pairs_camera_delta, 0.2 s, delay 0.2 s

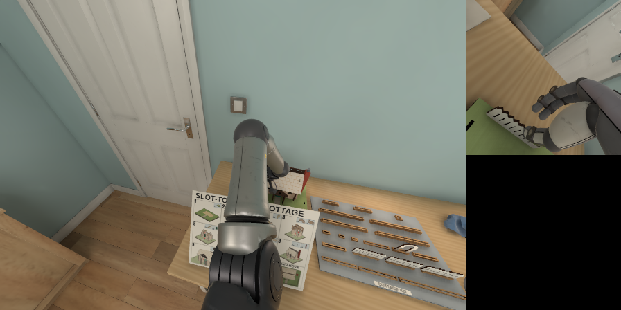R 100 168 772, -1 75 66, -91 -28 31, 18, tips 12 24 105, 20 55 105, 5 55 105, -8 34 55. Base. Head -75 40. Camera 711, 0 -76 -64

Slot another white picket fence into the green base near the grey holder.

position x=+6 y=+2 z=-47 rotation rx=-0.2 ry=-10.3 rz=-8.8 grip=+1 thumb thumb_x=+0 thumb_y=+0 thumb_z=+0 index index_x=+0 index_y=+0 index_z=+0 middle middle_x=-1 middle_y=+0 middle_z=+0 ring ring_x=+0 ring_y=+0 ring_z=+0 | base forward=+0 left=+0 turn_left=+0.0 | head pan=+0.1 tilt=+0.0
